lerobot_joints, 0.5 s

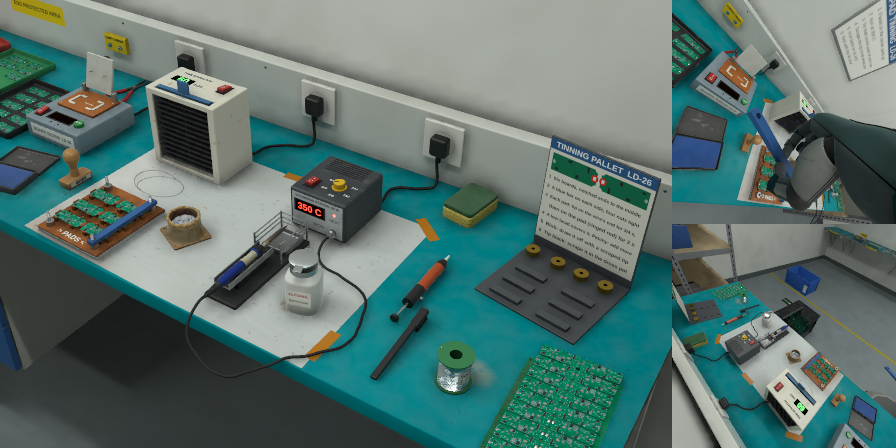R joints -61 27 95 17 -28, 363 553 232, 30 -4 -95, 11 99 0, 3, tips 19 33 107, 19 58 108, 7 45 62. Torso joints 574. Base. Camera 1810 243 917, -63 49 -60, 61 79 0
{"j1.pos": -61.5, "j2.pos": 26.9, "j3.pos": 95.2, "j4.pos": 17.5, "j5.pos": -28.2, "grip.pos": 3, "thumb_x.pos": 19.2, "thumb_y.pos": 33.1, "thumb_z.pos": 106.6, "index_x.pos": 19.4, "index_y.pos": 57.6, "index_z.pos": 108.0, "middle_x.pos": 6.8, "middle_y.pos": 44.8, "middle_z.pos": 62.3, "t1.pos": 573.6, "forward.pos": 0.0, "left.pos": 0.0, "turn_left.pos": 0.0}

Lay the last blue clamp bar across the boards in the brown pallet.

{"j1.pos": -57.7, "j2.pos": 42.5, "j3.pos": 84.8, "j4.pos": 11.9, "j5.pos": -28.8, "grip.pos": 0, "thumb_x.pos": 19.8, "thumb_y.pos": 39.5, "thumb_z.pos": 104.2, "index_x.pos": 20.3, "index_y.pos": 50.3, "index_z.pos": 104.0, "middle_x.pos": 6.8, "middle_y.pos": 44.8, "middle_z.pos": 62.2, "t1.pos": 573.6, "forward.pos": 0.0, "left.pos": 0.0, "turn_left.pos": 0.0}
